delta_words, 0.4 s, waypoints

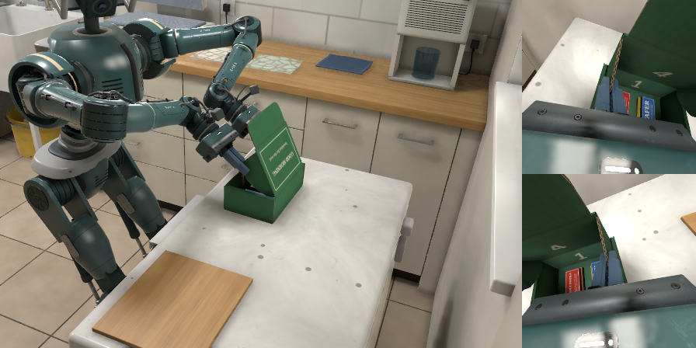R -7 619 1098, 75 54 -39, -48 4 -87, 2. L 71 624 1263, 81 49 -31, -33 -4 -94, 2. Base. Camera 748, 3 50 87, 100 -5 0

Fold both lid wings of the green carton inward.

R left 3 down 22 away 1 tipnear 7 ccw 3 tipright 10 close 2 L down 22 away 1 tipnear 3 cw 3 tipright 12 close 2 B500500500
